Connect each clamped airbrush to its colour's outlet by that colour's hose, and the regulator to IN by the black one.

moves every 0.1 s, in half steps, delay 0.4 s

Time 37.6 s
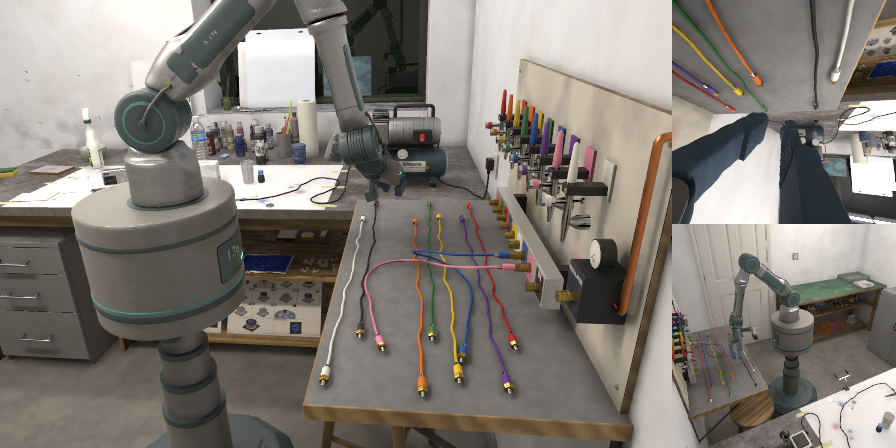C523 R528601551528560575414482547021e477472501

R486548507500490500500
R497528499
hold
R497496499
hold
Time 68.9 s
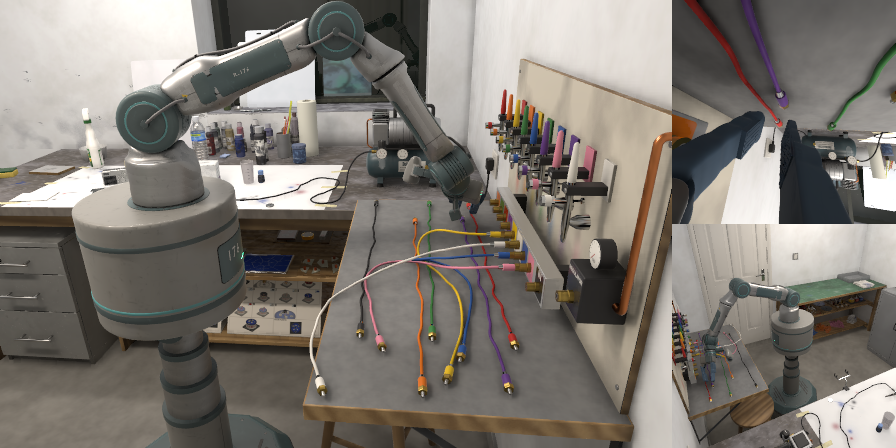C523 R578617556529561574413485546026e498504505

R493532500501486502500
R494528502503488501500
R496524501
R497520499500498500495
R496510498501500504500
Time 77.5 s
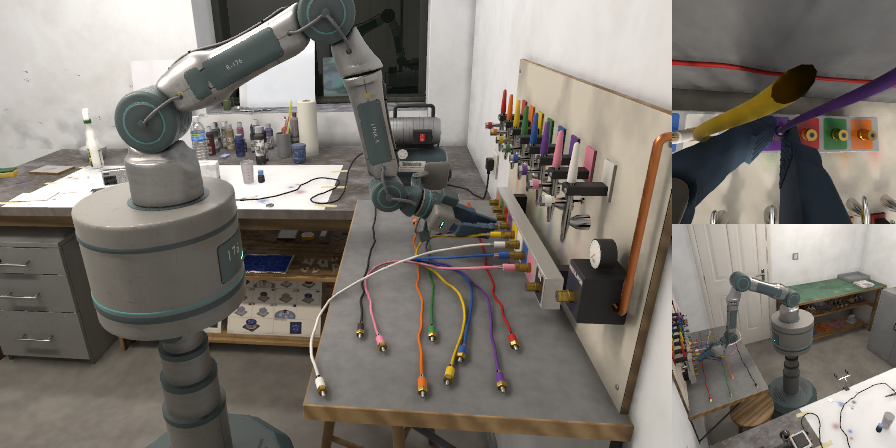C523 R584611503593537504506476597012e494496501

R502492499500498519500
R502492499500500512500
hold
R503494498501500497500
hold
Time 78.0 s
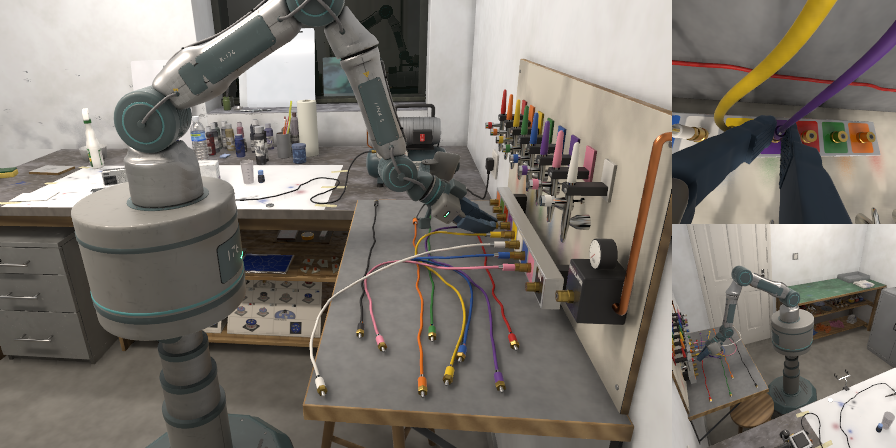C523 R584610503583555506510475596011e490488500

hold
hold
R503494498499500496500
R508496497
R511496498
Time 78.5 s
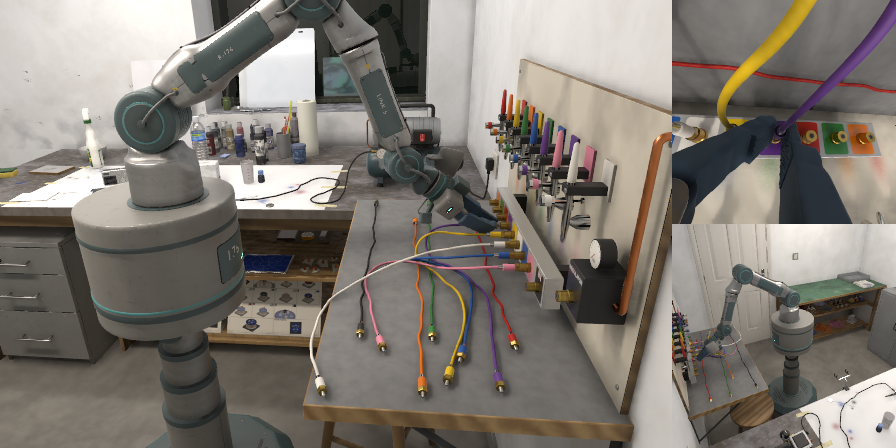C523 R584610503580560507511476596011e488486499

R517494496
R521494496
R524494496
hold
R526494495
R524494496
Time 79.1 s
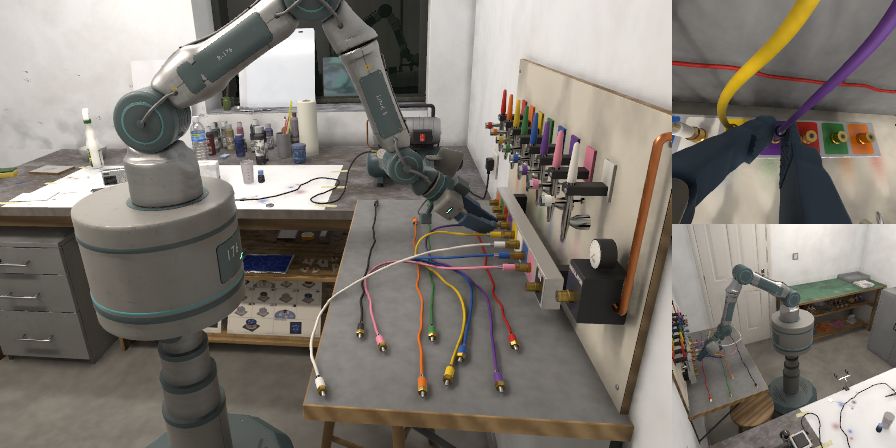C523 R584610503580560507510476596011e489487499

R518494498
R509496499
R500496500
R493496500
R491496501
hold
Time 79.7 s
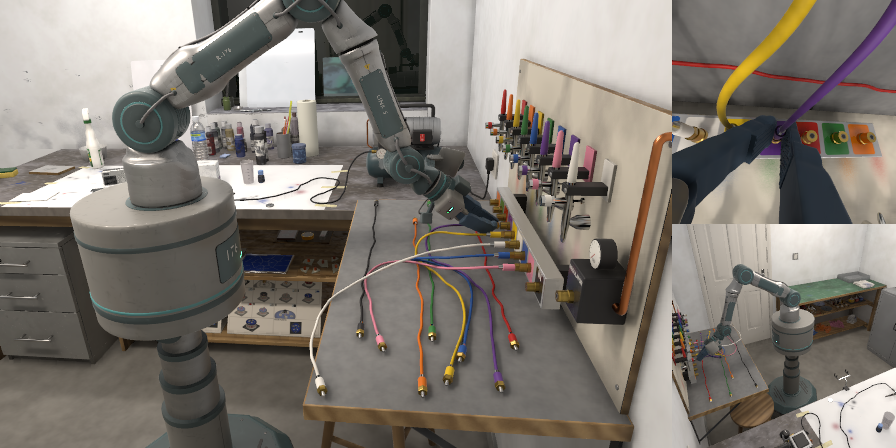C523 R584610503580560506511476596011e489487499

hold
R491496501499502498500
R493496500
R497496499
R506496498
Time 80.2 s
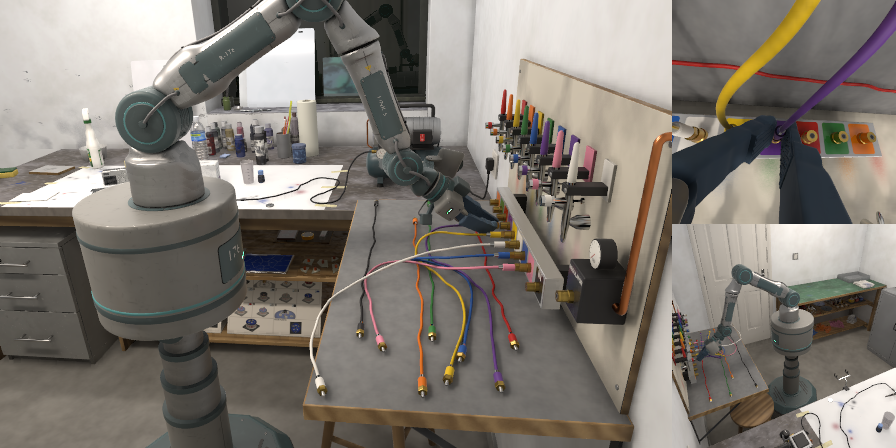C523 R584610503581559506510476596011e489487500

R512494497
R519494497
R522494497501500497500
R524494496
hold
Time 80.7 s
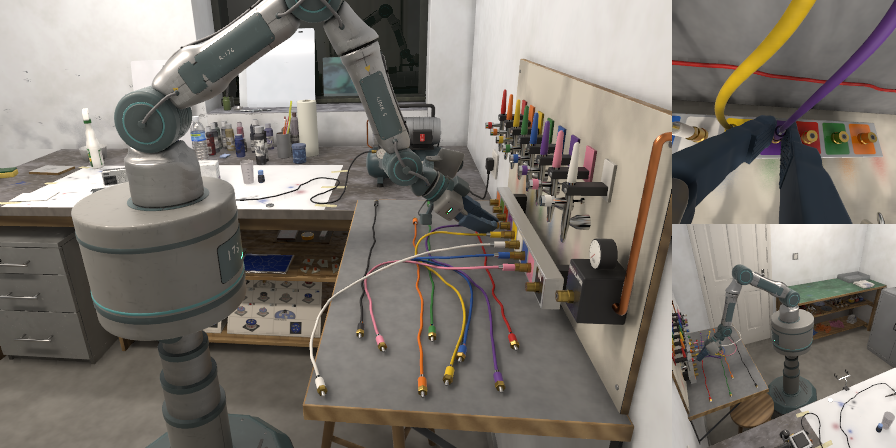C523 R584610503581559505511476596011e489487500

hold
R515494497
R506496498
R497496499
R491496501
R488496500
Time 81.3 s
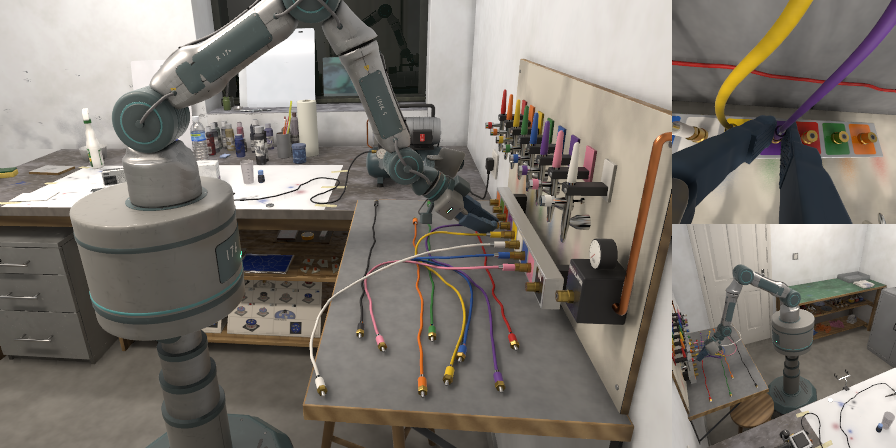C523 R584610503580559505511476596011e489488500

hold
hold
R493496500500500500517
R496496501
R496494501
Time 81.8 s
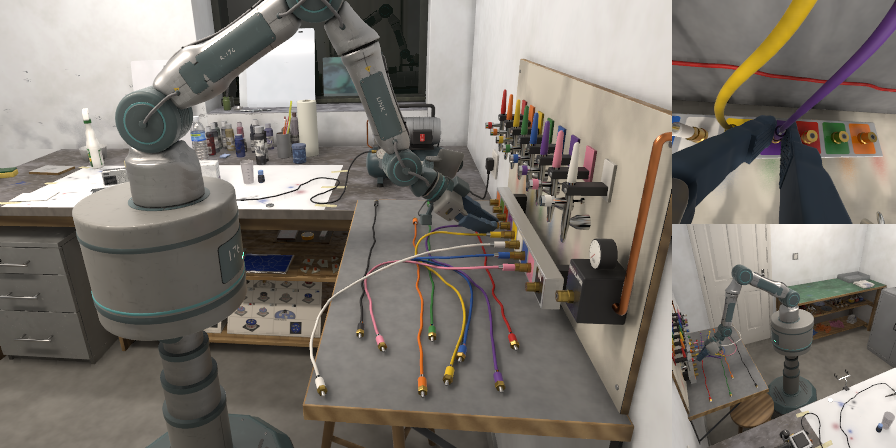C523 R584610503581558506511476596011e489487500

R498492501
R499490503
R499488506
R498490504
hold
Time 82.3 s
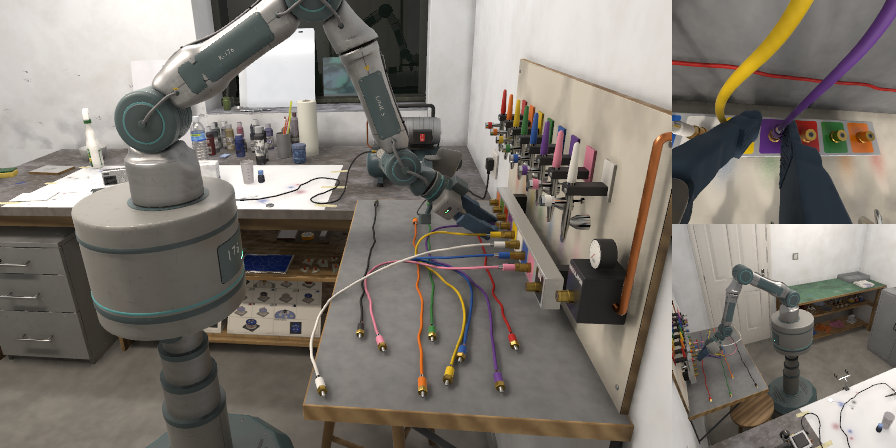C523 R584610503581558506511476596029e489487500

hold
R500502500500500500496
R501506497500498500486
R499506496
R497502495
hold
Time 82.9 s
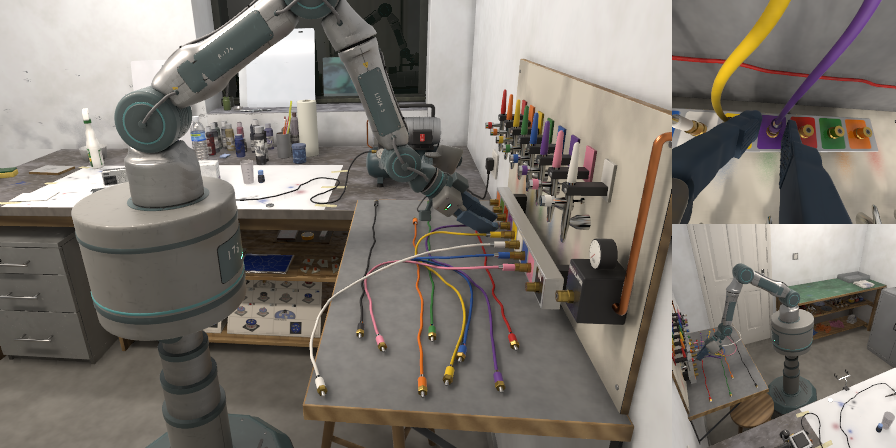C523 R584608504581558506511476596029e488486501

R496498498
R498498497500500500486
hold
hold
hold
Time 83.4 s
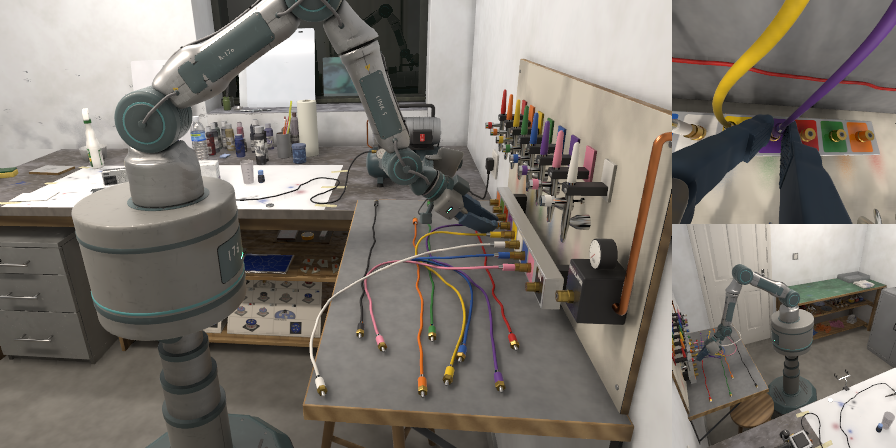C523 R584610503581558506510476596015e489487500

hold
hold
R497496499499500503500
hold
hold
hold
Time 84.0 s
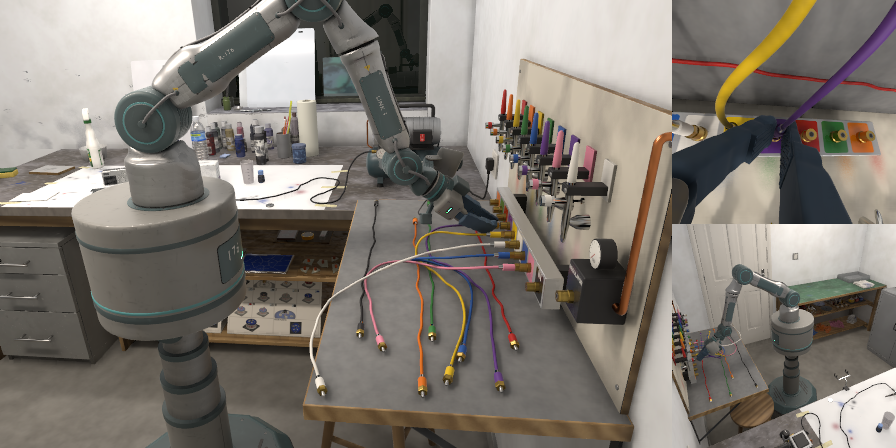C523 R584610503581558506510476596012e489487500

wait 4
R497496499500498500500
hold
R503494498500498500500
R511494498
R519494497
R528494496
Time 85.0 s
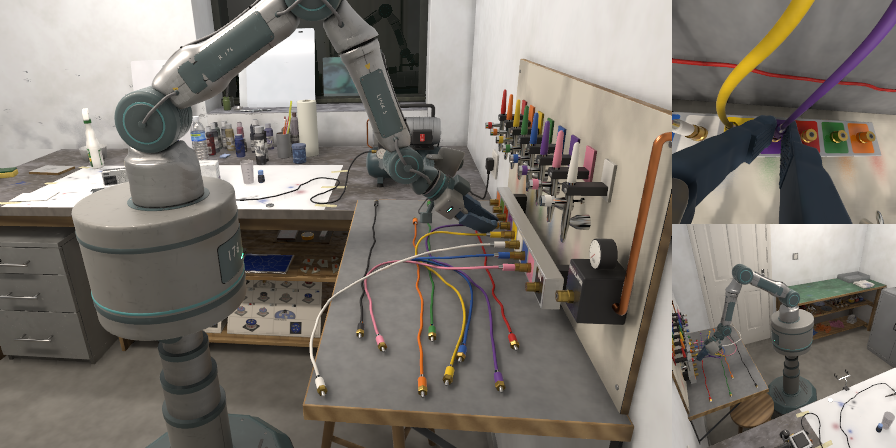C523 R584610503580559506510476597012e488486500

R531494496
R533494495
R531494496
R527494497
R518494498
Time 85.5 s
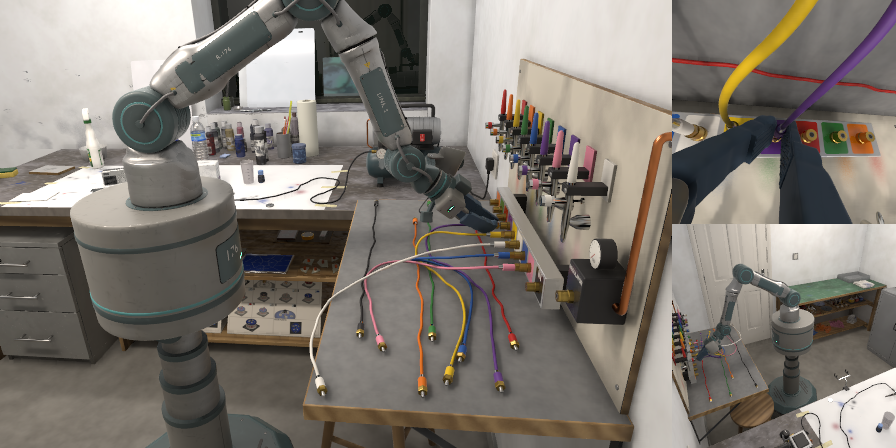C523 R584610503579561507510476597011e489487499

R507494500
R496494501
R487496502
R485496503
hold
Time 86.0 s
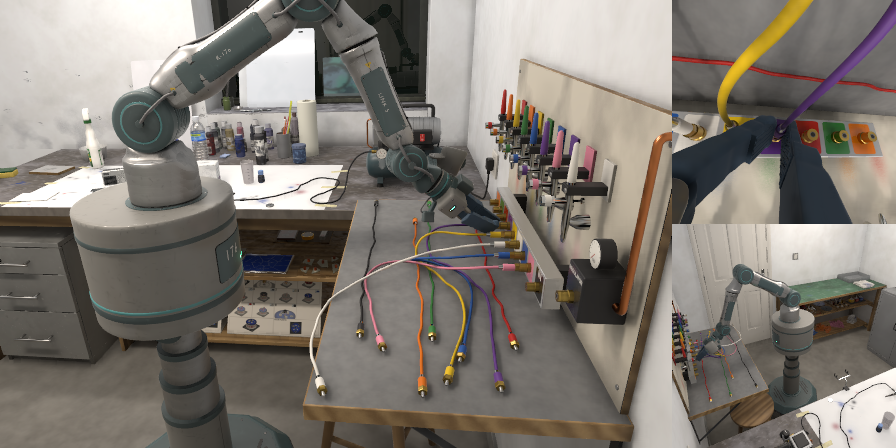C523 R585610503579561507510476597011e489487499

hold
R494494499500500500500
hold
hold
hold
R497498499
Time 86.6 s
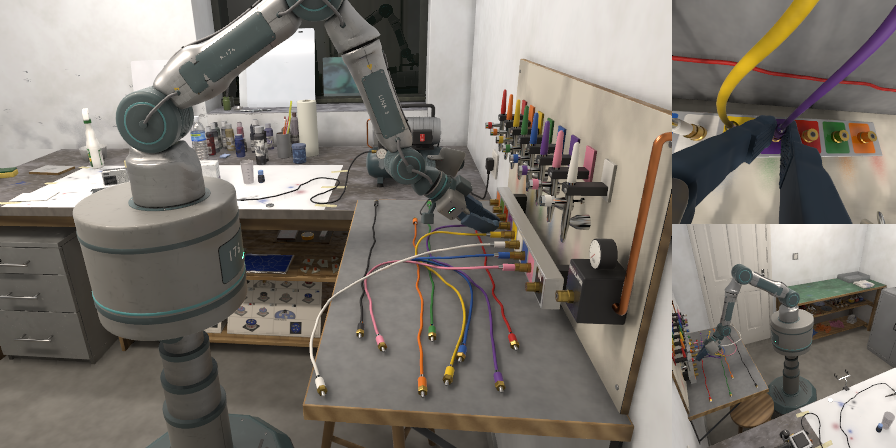C523 R585610503580559507509476597011e489486499

hold
hold
hold
R497498499500500500510
hold
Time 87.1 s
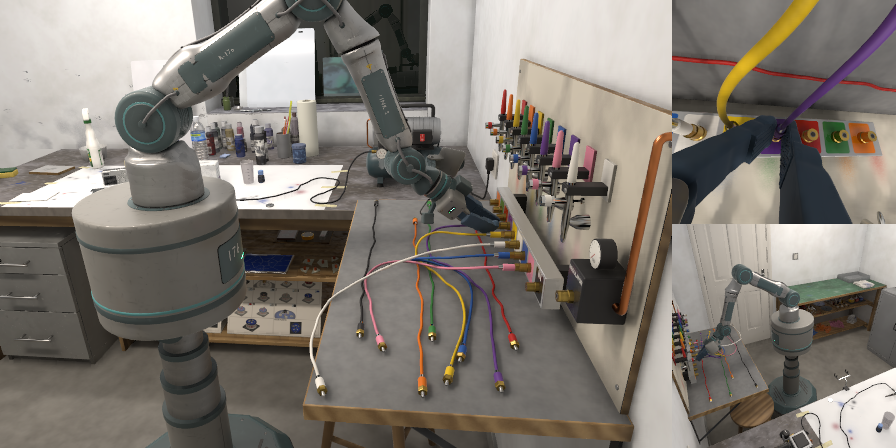C523 R585610503580559507509476597011e489487499

hold
hold
R493492500
R474472505
R456448517501498497504
R448432537501492497500
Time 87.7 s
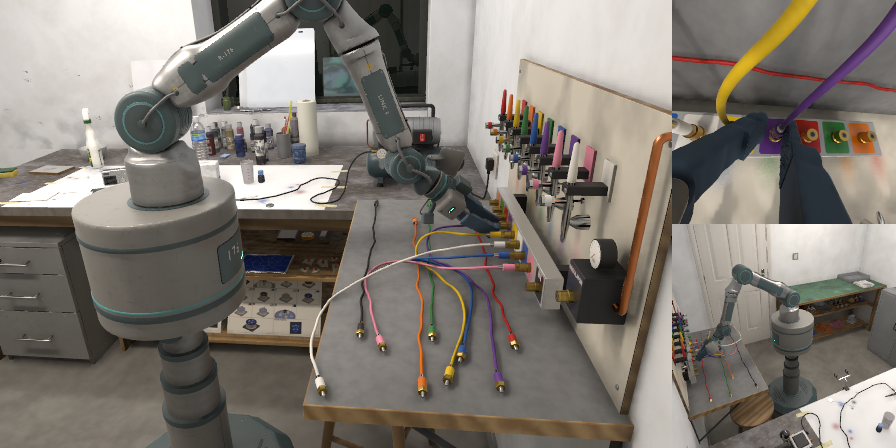C523 R585610503580559507509476597022e489487499

R454436561499484498500
R467452596496468501500
R477470625496454501500
R489488639496446501500
R495500642496442501500
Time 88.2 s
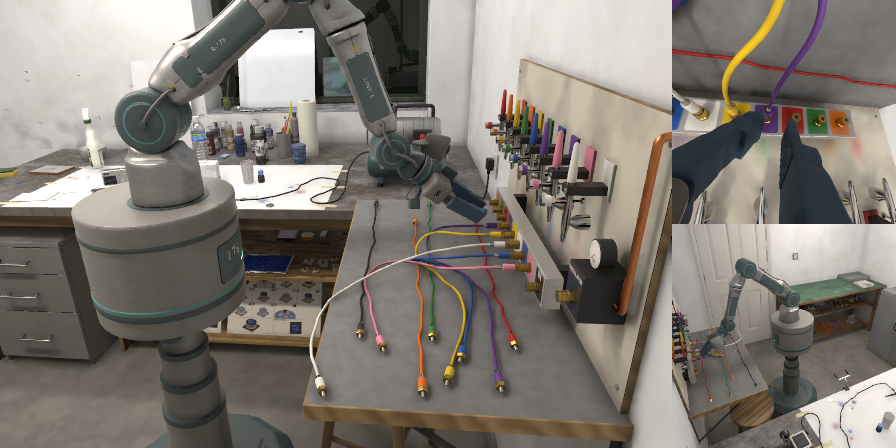C523 R576600508581558510506476597026e483478501

R500508641496438501500
R501510640496438498500
R508514636496438498500
R516522630496438498500
R535540616498440497500
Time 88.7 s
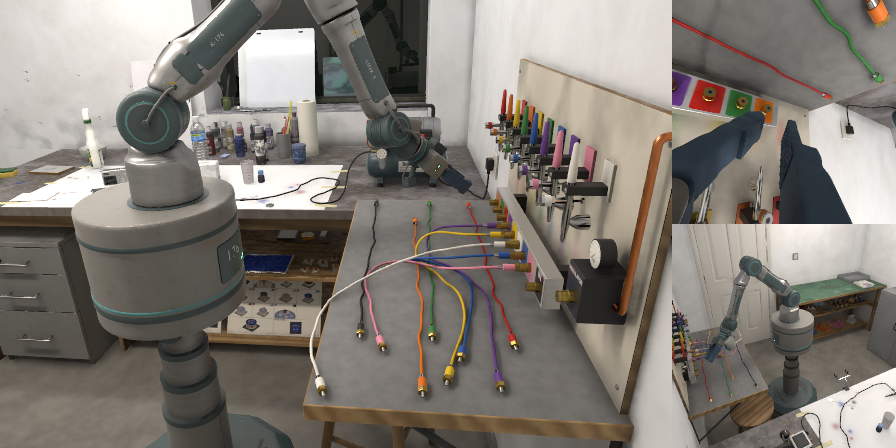C523 R573595541570560540465480591026e479474509

R549554597498446497500
R553562566499458498500
R547558539499472498500
R536554515501484497500
R527544501
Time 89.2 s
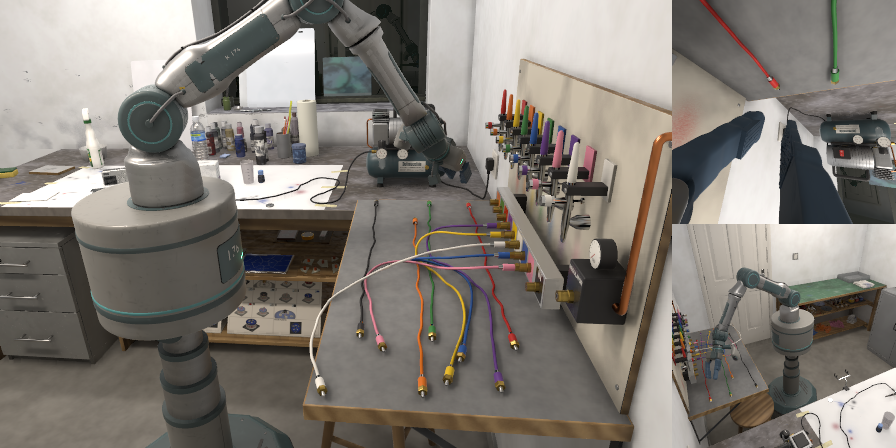C523 R577601572545561566425484565026e488488517

R514526496
hold
hold
hold
hold
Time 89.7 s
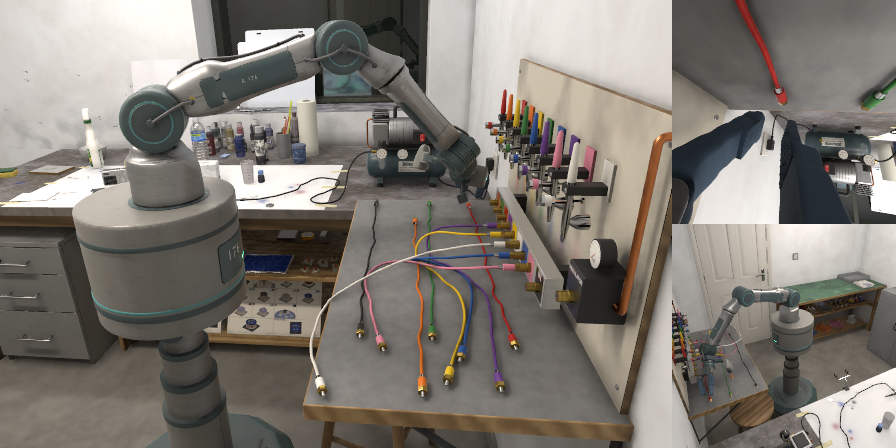C523 R588617582529561574412486546026e499512520

hold
R499496496
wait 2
R499498498
hold
R497496499500498500497
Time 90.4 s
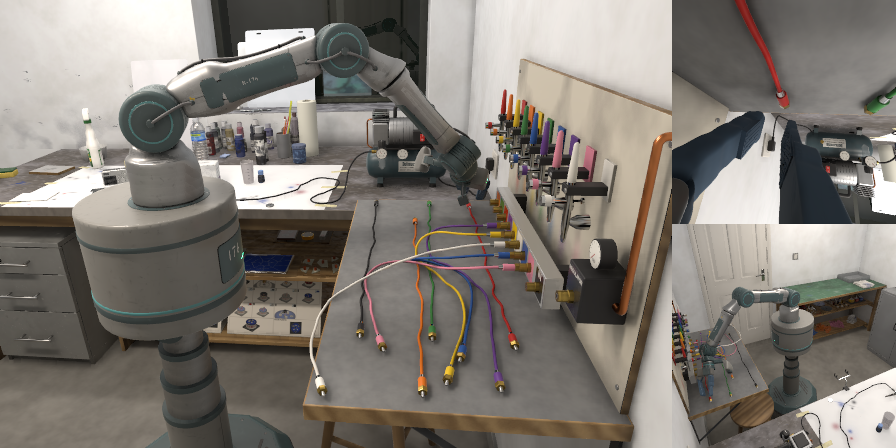C523 R589617581529561574412486546026e500514520

R494504499500494500500
R490518499501490502500
R490528499501488502500
R491528501501488502500
R493526500500492500500
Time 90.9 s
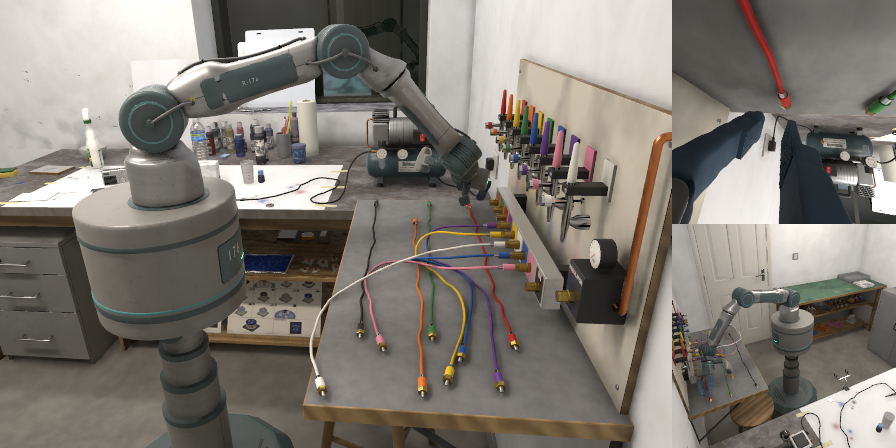C523 R589617581529561574412486546026e500514520

R494522499500496500495
R498514497501500502500
R498508497503500508491
R499506496503500512500
R499508496504502514500
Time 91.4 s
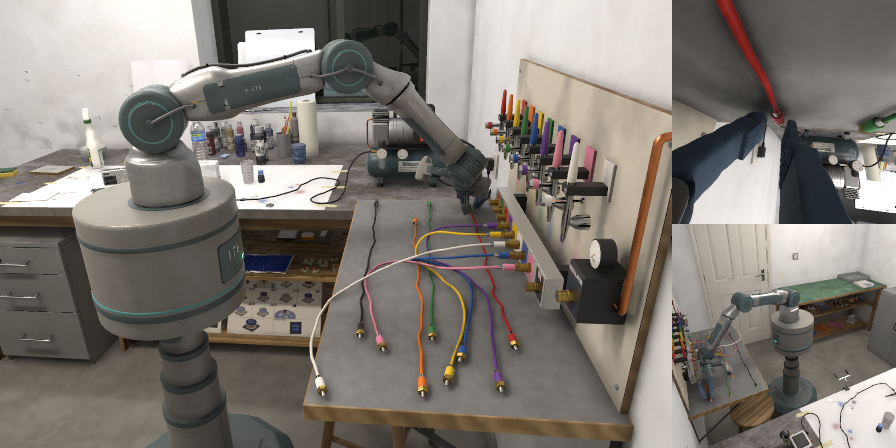C523 R587624582521561577408485537023e502523519

R499506496505502511500
R498508497502502506496
hold
hold
R493478493498504501500
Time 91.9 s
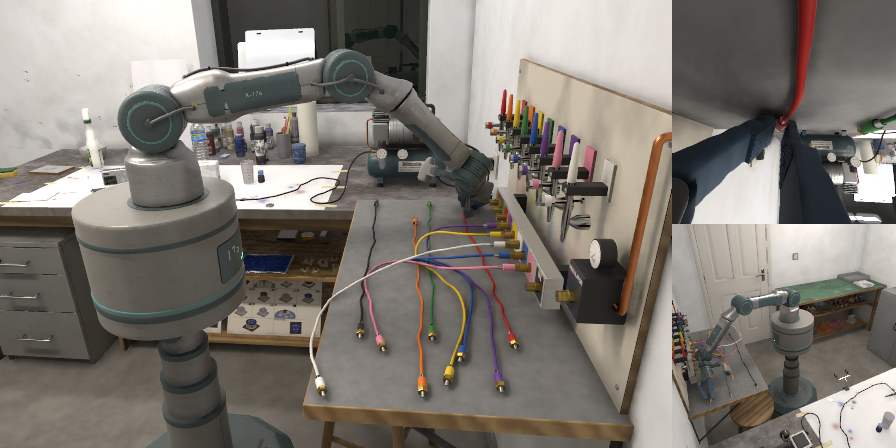C523 R588625582516560579409477536012e503527518

R488444486500510500500
R479402471500522500500
R465384454500534500500
R458382439500542500500
R458392429500546500500
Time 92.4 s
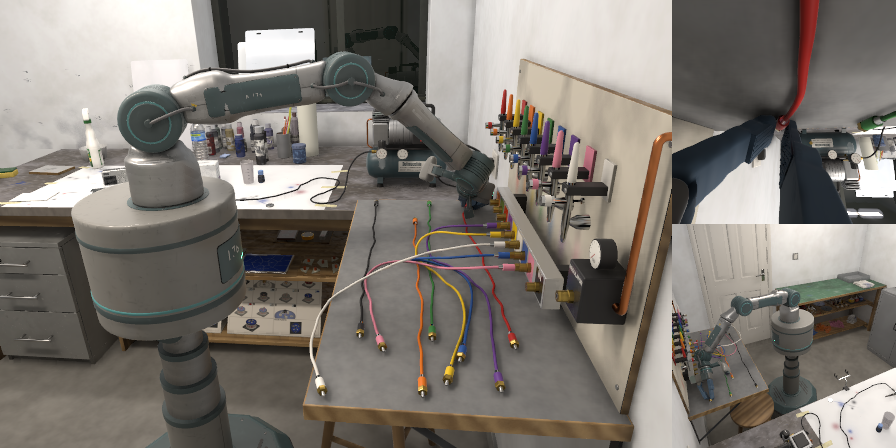C523 R587625581516560579410475537012e503527518

R467420414500552500500
R475450397500556500500
R482484382500558500500
R487508375498558501500
R492524371498558501500
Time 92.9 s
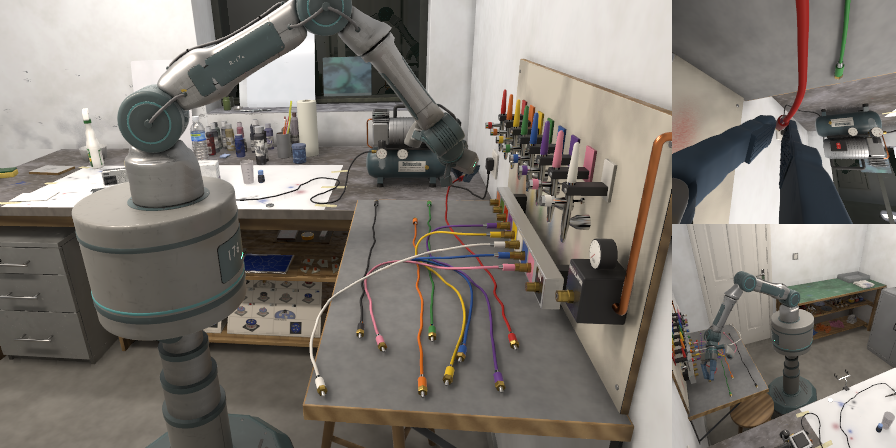C523 R580598569540559570426475563012e490490514

R493532373500558500500
R495544379499556498500
R498556391499554498500
R506560422497542499500
R516552451499528498500
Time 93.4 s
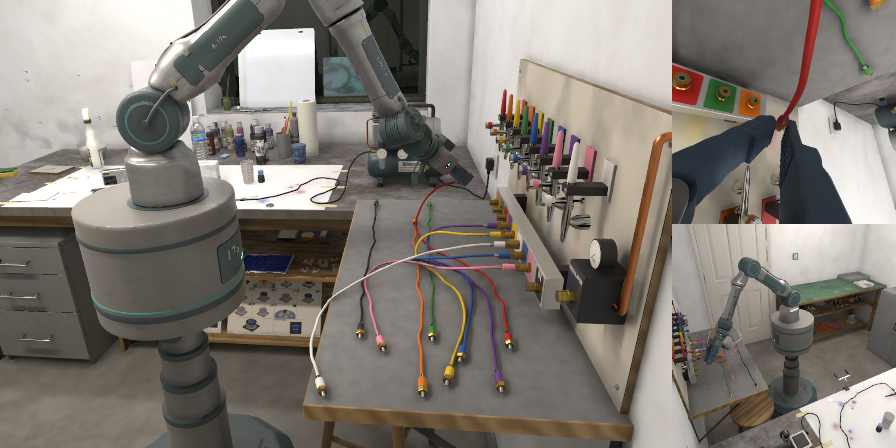C523 R576594543566559545461475589012e480476508

R525532476499516498500
R530512487
R521498496
hold
hold
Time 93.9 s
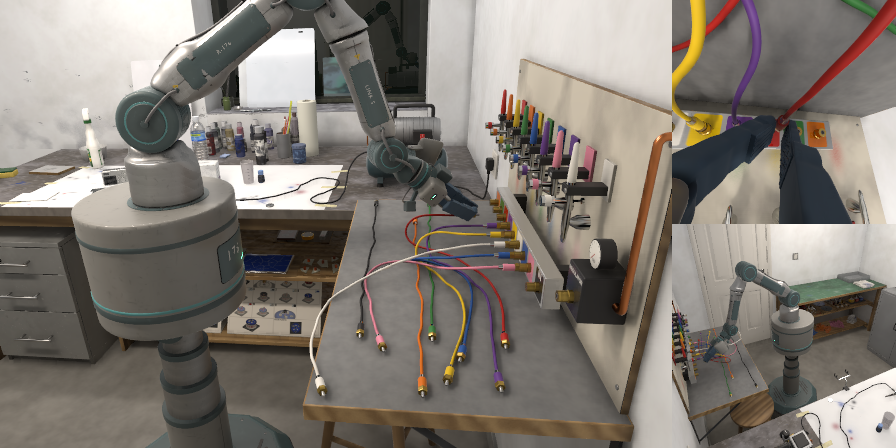C523 R577608516580559512504476597012e486482506

hold
R505490504
R512484507501502502500
R514486503
R512492500
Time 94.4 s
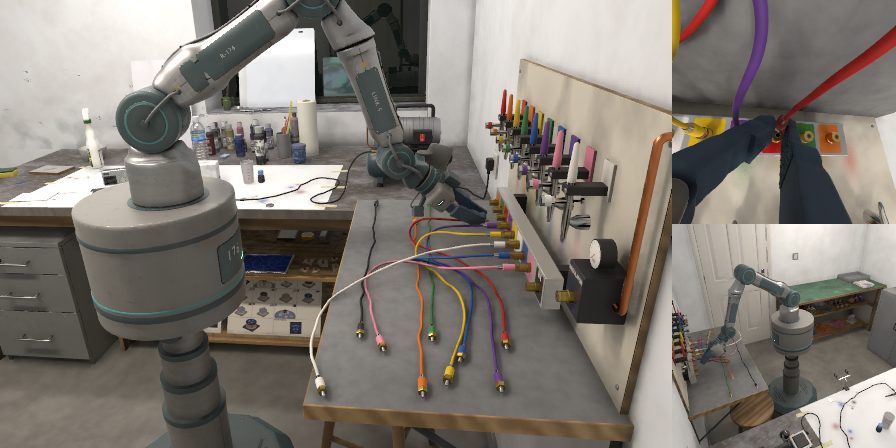C523 R581610515580559509507476597012e488485506

R511496498
R511498498
R508498497
R508496497500500500490
R511496498
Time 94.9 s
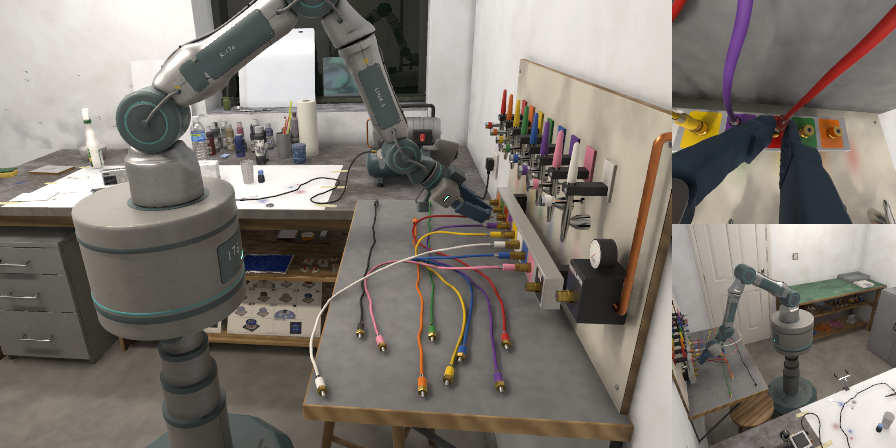C523 R584608515580560509508476597012e487485507

R517496496
R520496494499500498496
R516498495499500498507
hold
hold
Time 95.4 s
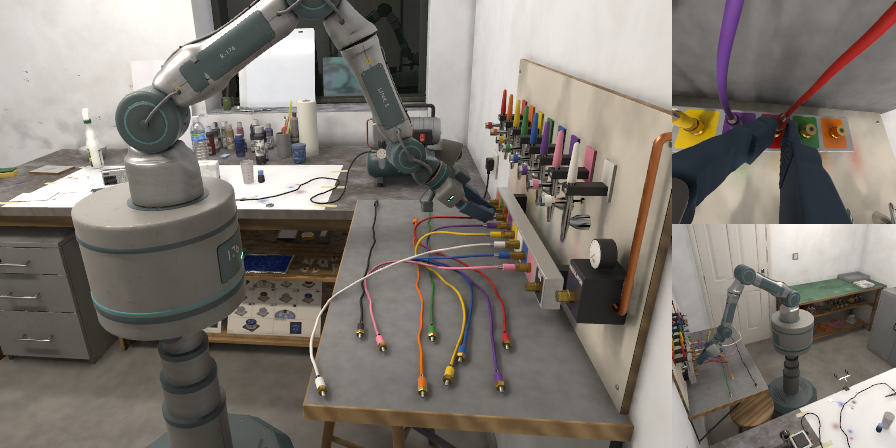C523 R587608515579560509508476597000e488486506

hold
hold
hold
R487490502500502500524
R476486504500504500500
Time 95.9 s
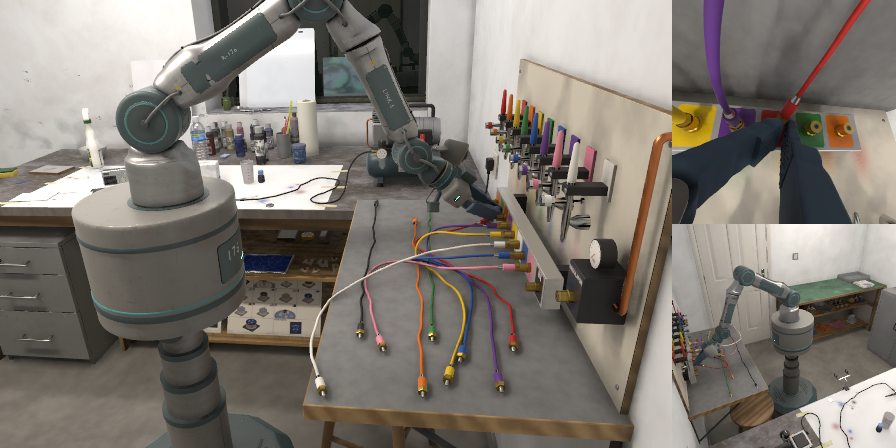C523 R590608515580560509507476597004e489487506

R471486507500508500500
R478492507500508500500
R487496506500506500500
hold
hold
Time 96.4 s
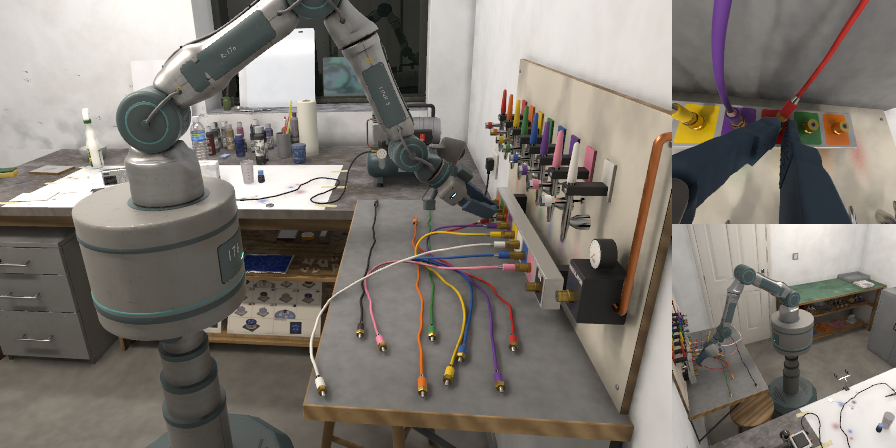C523 R587606515580560507509476597016e488485507

hold
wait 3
R499502503500504493507
R502506506498508487500
R502510511496512479500
R503510512496514472500
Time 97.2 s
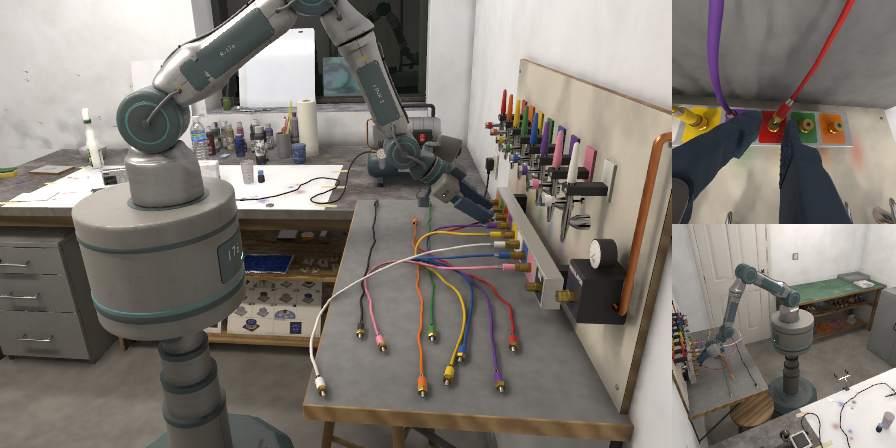C523 R585606516580560504513476596028e487484509

R502512513496514472500
R502512511496514476500
R504512507496510483500
R507514500496504491493
R504508492499498496500
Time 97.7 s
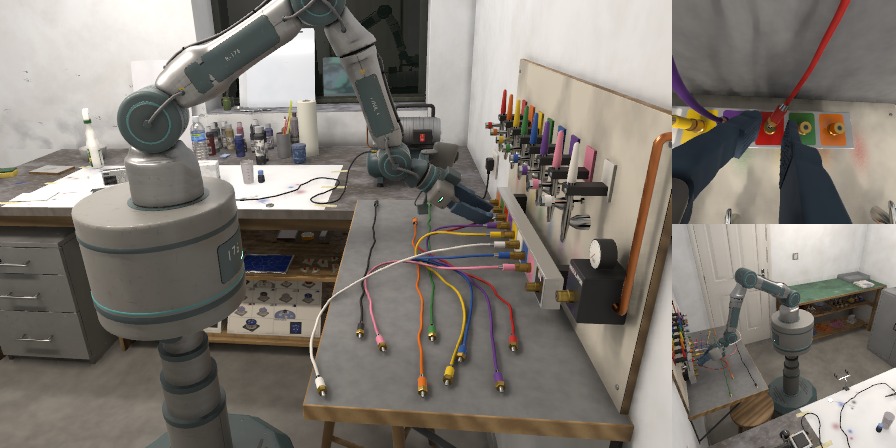C523 R586608518588548497517476596034e490490514

R497504488502494499486
R493498486500494500500
R493498486500492500493
R493498486500492500500
R493498486500492500500
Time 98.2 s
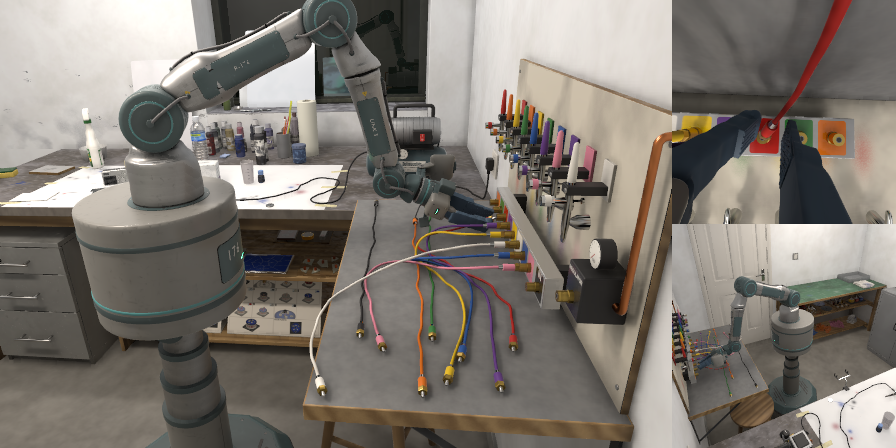C523 R588612520593537490520476595028e494499519

hold
hold
hold
R496498498500500500496
hold
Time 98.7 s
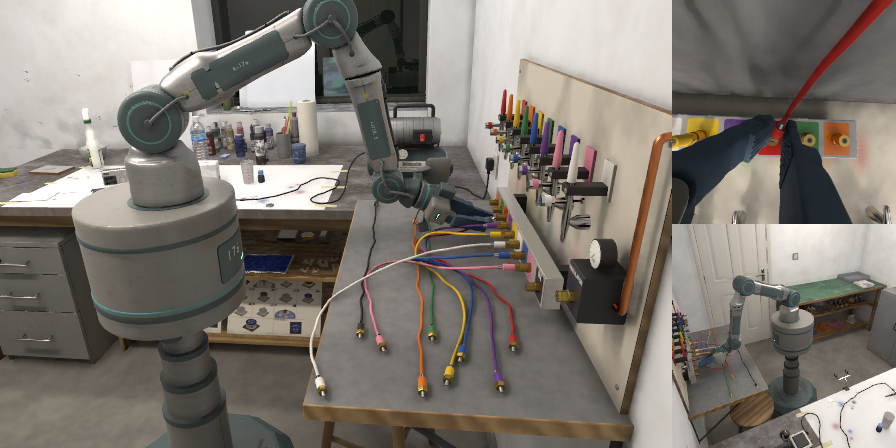C523 R586613516593537496513476596014e495499514

hold
R499496498502500499497
R499496498502498503497
R501494497502496511497
R501490497501494516500
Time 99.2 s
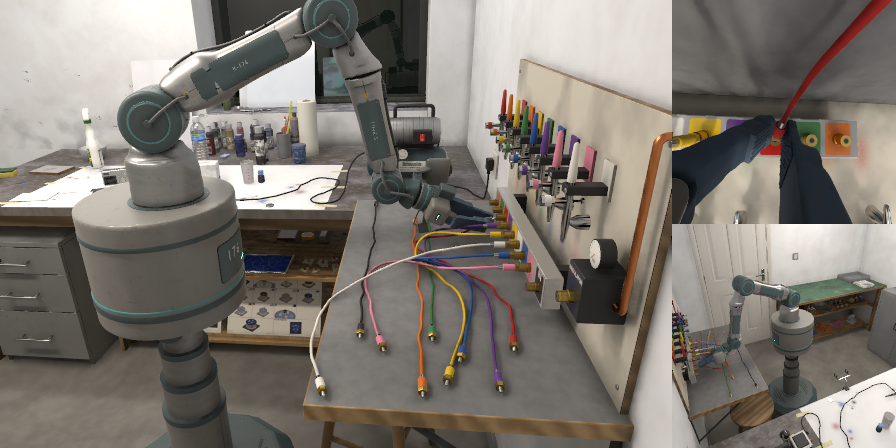C523 R586613516593537497513476596013e495499514

R501488497501494516500
R501488497502494518500
R499488496502494518500
R499486496502494518500
R499484496503494515500
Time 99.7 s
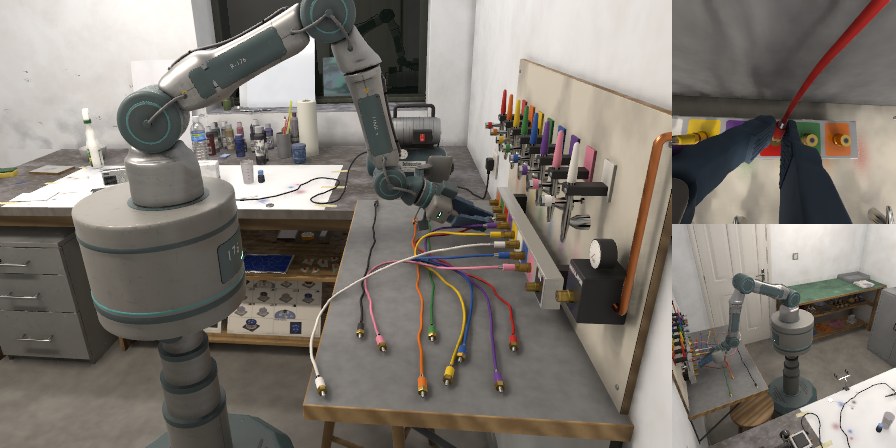C523 R586612516590543499512476596012e493496512

R501484494502494511500
hold
R505490497500500500500
R505492497
hold
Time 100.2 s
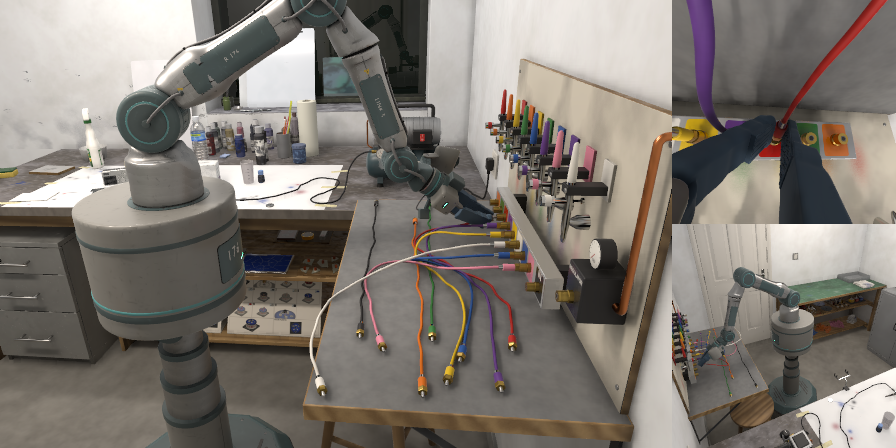C523 R585611516582557505511476596012e490488509

hold
R505490497502498506494
R503488498503498515494
R505488497502496518494
R505488497501496516500
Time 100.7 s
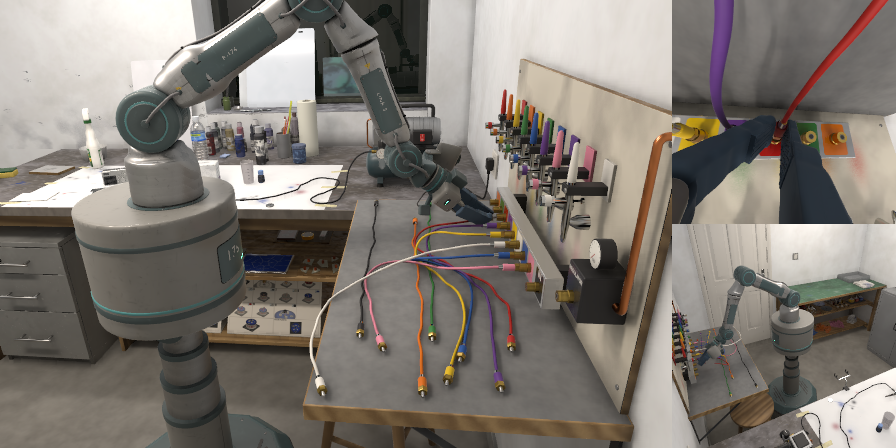C523 R585610515580560507510476596012e489487508

R511490495501498509500
R518490495
R527492494
R533490492
R532490494
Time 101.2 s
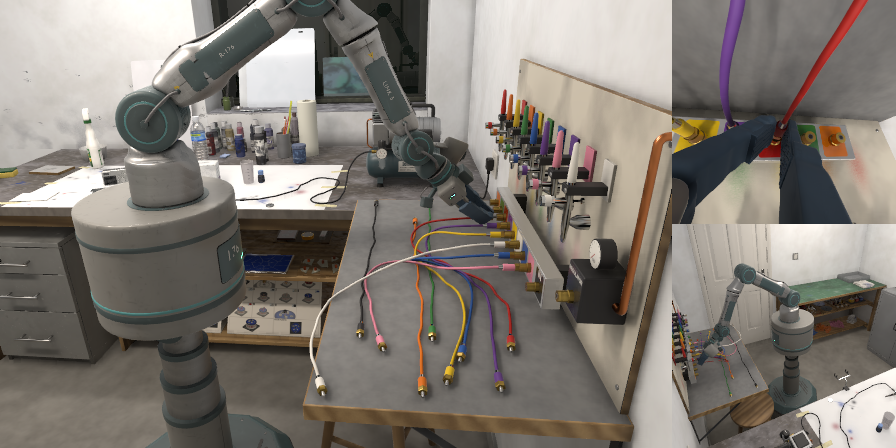C523 R585610515570570510511476596011e487484506

R531490492
R529490493
R527490494
R518492495
R507492496
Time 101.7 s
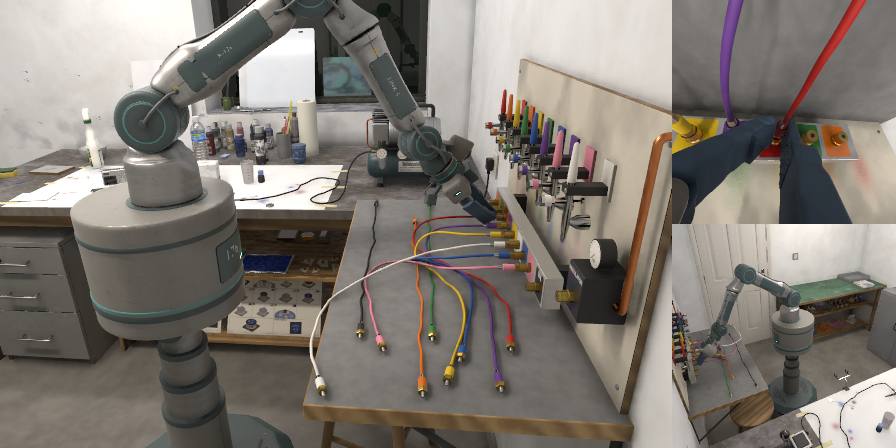C523 R586610515568573510512476596011e488485506

R496492498
R487492499
R486492497
hold
R486492497
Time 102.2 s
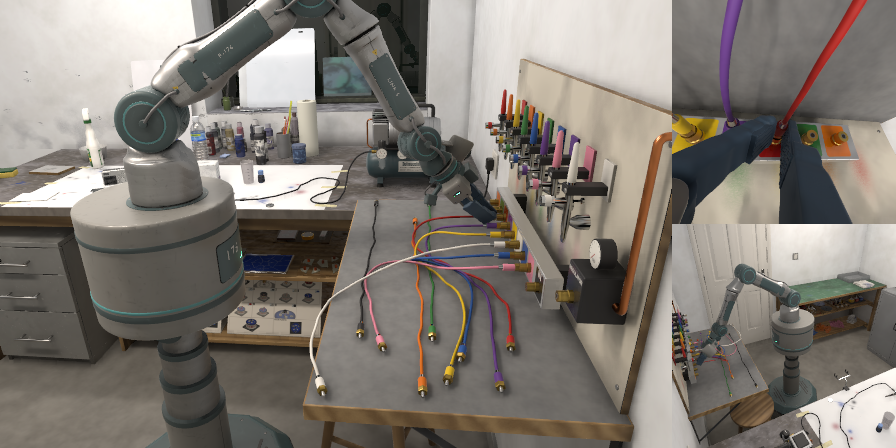C523 R586610515569572510511476596011e487485506

hold
hold
hold
R487494499
R496496498
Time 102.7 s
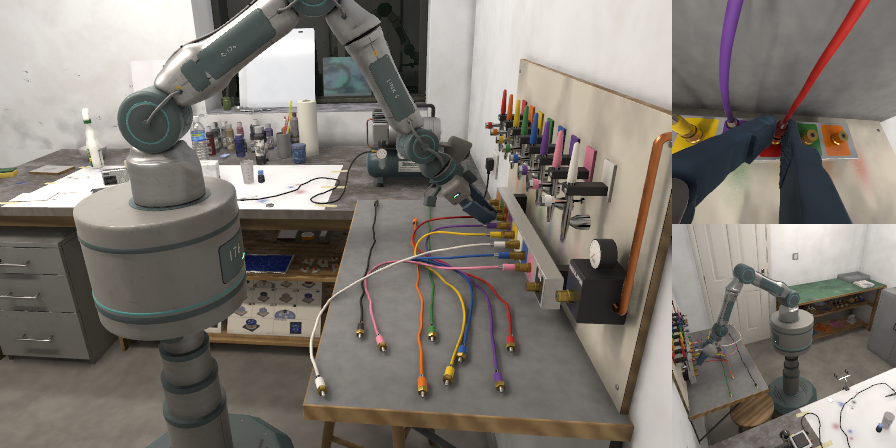C523 R586610515570570510511475596011e487484506

R505496497
R517496496
R526496495
R530496495
R533496495
